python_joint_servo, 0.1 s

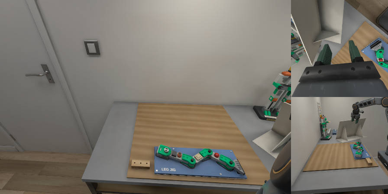R joints 44 9 90 -17 61 -80, 375 -374 259, 7 -43 -90, -65 67 -37, 50. Torso joints 356. Base. Camera 28 173 622, 82 6 -57, 7 -100 0
arm.servo_j([0.772, 0.154, 1.569, -0.297, 1.071, -1.398])
arm.gripper.move(0.050)
torso.move(0.356)
base.move(0.000, 0.000, 0.000)

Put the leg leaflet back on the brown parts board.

arm.servo_j([0.874, 0.238, 1.400, -0.204, 1.076, -1.460])
